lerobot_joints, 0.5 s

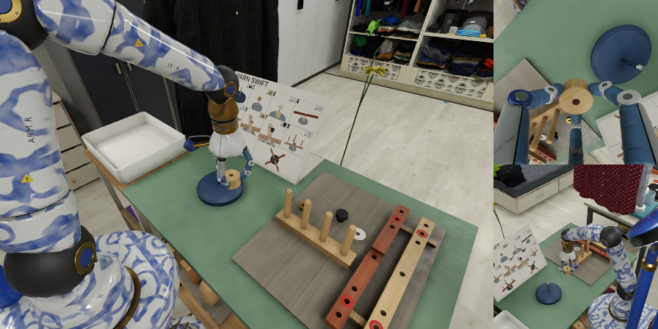R joints -42 16 -45 116 14 54 -35, 443 18 977, 0 0 -100, 91 42 0, 41, tips 0 -28 146, 25 15 146, -25 15 146. Torso joints 516. Base. Camera 127 -372 1419, 54 56 -63, 70 -72 -4
{"j1.pos": -42.1, "j2.pos": 16.3, "j3.pos": -44.9, "j4.pos": 115.7, "j5.pos": 13.9, "j6.pos": 53.5, "j7.pos": -35.0, "grip.pos": 29, "thumb_x.pos": 0.0, "thumb_y.pos": -27.9, "thumb_z.pos": 146.0, "index_x.pos": 24.9, "index_y.pos": 14.6, "index_z.pos": 146.3, "middle_x.pos": -25.0, "middle_y.pos": 15.0, "middle_z.pos": 146.3, "t1.pos": 516.3, "forward.pos": 0.0, "left.pos": 0.0, "turn_left.pos": 0.0}

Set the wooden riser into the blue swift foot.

{"j1.pos": -44.6, "j2.pos": 22.9, "j3.pos": -37.1, "j4.pos": 99.8, "j5.pos": 15.2, "j6.pos": 62.5, "j7.pos": -35.3, "grip.pos": 19, "thumb_x.pos": 0.0, "thumb_y.pos": -15.5, "thumb_z.pos": 141.0, "index_x.pos": 8.0, "index_y.pos": 5.1, "index_z.pos": 138.9, "middle_x.pos": -8.4, "middle_y.pos": 4.8, "middle_z.pos": 139.2, "t1.pos": 516.3, "forward.pos": 0.1, "left.pos": 0.0, "turn_left.pos": 0.0}
